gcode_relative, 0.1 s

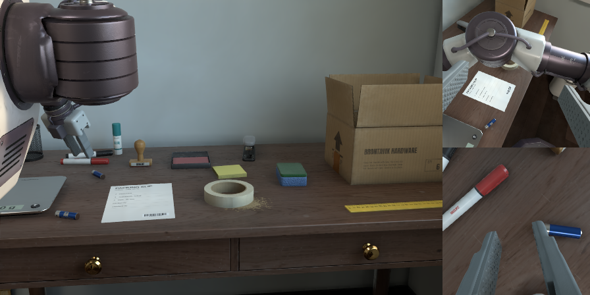R 684 -49 52, 39 -24 -89, -53 -85 0, 35. L 327 -11 463, 28 -82 -50, -96 -28 -8, 104. Camera -460 -310 379, 96 -9 -27, -9 -100 0

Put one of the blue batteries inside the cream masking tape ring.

T1 G91 G1 X-3.2 Y-3.3 Z-0.2 A-0.1 B0.2 C3.6 S29.4
